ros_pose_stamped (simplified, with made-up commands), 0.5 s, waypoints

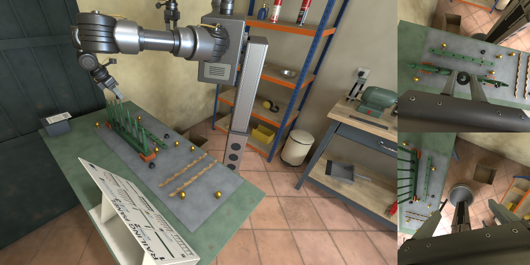R 361 -138 506, 0 0 -100, 0 -100 0, 110. L 498 277 287, -23 -38 -89, -85 53 0, 29. Base. Camera -37 1026 710, 14 -79 -60, -98 -21 6
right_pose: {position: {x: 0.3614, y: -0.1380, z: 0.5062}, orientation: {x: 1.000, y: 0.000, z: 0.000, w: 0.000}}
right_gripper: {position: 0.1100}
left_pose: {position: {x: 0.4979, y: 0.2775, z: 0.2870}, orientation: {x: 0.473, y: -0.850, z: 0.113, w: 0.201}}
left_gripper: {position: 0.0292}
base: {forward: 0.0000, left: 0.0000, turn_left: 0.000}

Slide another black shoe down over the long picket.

right_pose: {position: {x: 0.3609, y: -0.1386, z: 0.5063}, orientation: {x: 1.000, y: 0.000, z: 0.000, w: 0.000}}
left_pose: {position: {x: 0.4982, y: 0.2773, z: 0.2735}, orientation: {x: 0.474, y: -0.850, z: 0.113, w: 0.200}}
left_gripper: {position: 0.0002}
base: {forward: 0.0001, left: 0.0000, turn_left: 0.000}
